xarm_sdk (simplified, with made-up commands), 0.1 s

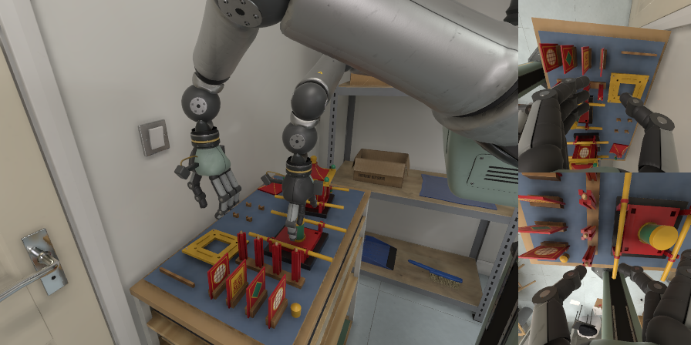R 411 134 163, 2 0 -100, 14 -99 0, 47, tips 0 -37 145, 23 103 129, 0 28 146, -23 103 129. L 569 258 249, 0 0 -100, 100 0 0, 45, tips 0 32 145, 23 -30 147, 0 -30 147, -23 -30 147. Base. Camera 188 670 556, 48 -79 -39, -86 -51 -5
right.set_servo_cartesian([411.2, 133.8, 163.4, 179.9, -1.0, 8.0])
right.set_gripper_position(318)
right.move_thumb(0.0, -36.9, 144.9)
right.move_index(23.0, 103.0, 128.6)
right.move_middle(0.0, 27.9, 146.2)
right.move_ring(-23.0, 102.8, 129.0)
left.set_servo_cartesian([569.3, 258.5, 249.1, 179.9, -0.2, 90.1])
left.set_gripper_position(305)
left.move_thumb(0.0, 32.5, 144.8)
left.move_index(23.0, -30.5, 146.5)
left.move_middle(0.0, -30.5, 146.5)
left.move_ring(-23.0, -30.5, 146.5)
base.move(0.0, 0.0, 0.0)

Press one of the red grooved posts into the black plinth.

right.set_servo_cartesian([404.7, 148.9, 163.5, 179.7, -0.7, 3.0])
right.set_gripper_position(276)
right.move_thumb(0.0, -32.2, 144.4)
right.move_index(23.0, 101.3, 130.2)
right.move_middle(0.0, 22.5, 145.2)
right.move_ring(-23.0, 102.0, 130.2)
left.set_servo_cartesian([569.2, 258.5, 249.4, 179.9, -0.2, 90.1])
left.set_gripper_position(306)
left.move_thumb(0.0, 31.8, 144.5)
left.move_index(23.0, -30.8, 146.6)
left.move_middle(0.0, -30.8, 146.6)
left.move_ring(-23.0, -30.8, 146.6)
base.move(-0.2, 0.1, 0.0)
